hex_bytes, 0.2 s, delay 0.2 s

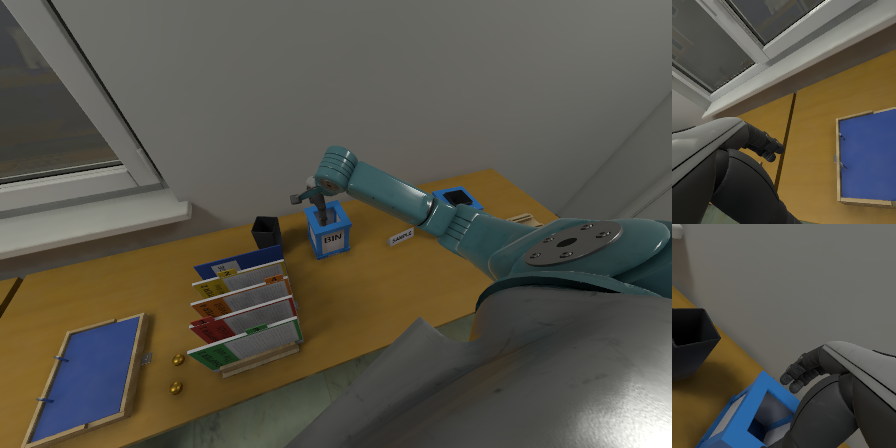R -49 461 483, 0 100 0, -32 0 95, 77, tips 15 0 124, 21 92 125, 4 93 125. L -530 382 -19, 0 100 0, 84 0 -54, 96, tips 15 12 123, 21 -106 124, 4 -106 125. Base. Head -39 47. Camera 655, 0 73 68, 100 0 0

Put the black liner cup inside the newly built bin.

A62878803800806974323800800800800800800800800800800800800800800800000800800800800800800800800800800800800800800
